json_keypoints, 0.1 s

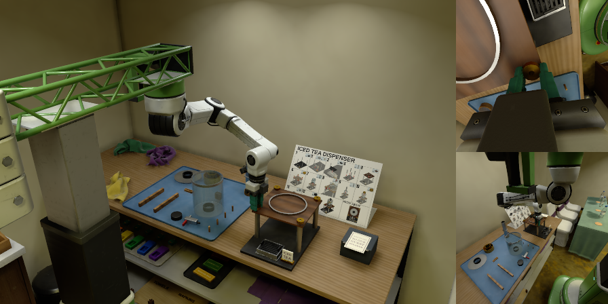R 572 -236 172, 0 0 -100, -98 20 0, 27. Base. Camera -685 -869 1073, 77 47 -42, 51 -86 -2
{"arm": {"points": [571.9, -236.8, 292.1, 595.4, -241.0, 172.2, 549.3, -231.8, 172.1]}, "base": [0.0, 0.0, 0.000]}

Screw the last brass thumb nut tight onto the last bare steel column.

{"arm": {"points": [573.9, -238.8, 290.8, 582.1, -245.0, 170.9, 566.6, -232.3, 170.8]}, "base": [-0.1, 0.0, 0.000]}
